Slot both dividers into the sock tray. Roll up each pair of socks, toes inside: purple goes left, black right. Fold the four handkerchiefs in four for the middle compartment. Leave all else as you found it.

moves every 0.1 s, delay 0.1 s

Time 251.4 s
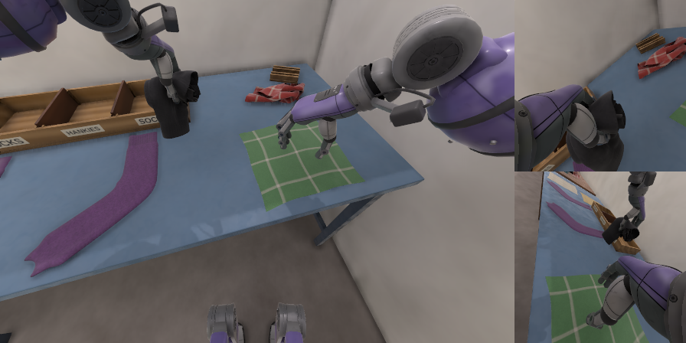C554 R524566316500600500410500543062t515509624i521586625m504586625r487586621e607541272 L450555351500600501513500401025t515473624i521433625m504433625r487438622e396503276 E500554

hold
hold
L495494504501500500500
L490487509503500500500t500499500i501500500r500499500
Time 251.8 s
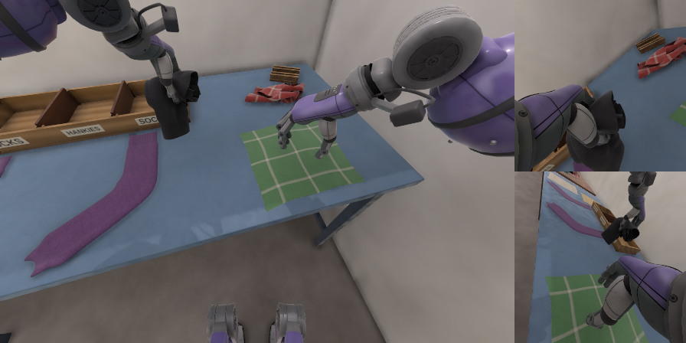C554 R524566316500600500410500543062t515509624i521586625m504586625r487586621e607541272 L450555351500600501513501401025t515473624i521433625m504433625r487438622e396503276 E500554

L485480514505500501500t500501500i500499500m500499500r500495500
L482477518506500501500t500502500i500498500m500498500r500493500
L479480523508500501500
L477487526509500502500t500501500
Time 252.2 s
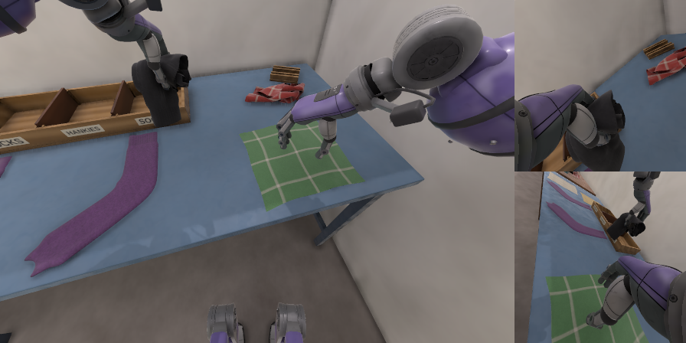C554 R524566316500600500410500543062t515509624i521586625m504586625r487586621e607541272 L443546359499600508513508401029t515475625i521431625m504431626r487432622e395503274 E500554

L477494527510501502500
L477498529511501501500t499500500
L477500529512500501500e498508501
L477502529511500501500e499506501
